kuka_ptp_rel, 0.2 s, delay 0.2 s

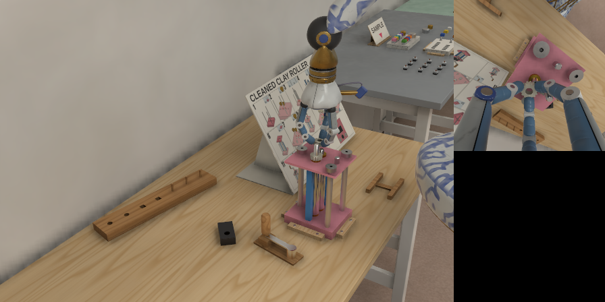R joints -31 25 16 115 -10 40 -70, 351 289 220, -1 1 -100, -54 84 1, 20, tips 0 -19 146, 16 9 146, -16 9 146. Torso joints 585. Base. Camera -532 914 785, 80 -35 -48, -42 -91 -5

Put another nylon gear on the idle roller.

PTP_REL {A1 -0.08, A2 0.00, A3 0.01, A4 0.06, A5 -0.03, A6 -0.06, A7 0.11}
GRIP(5.8)
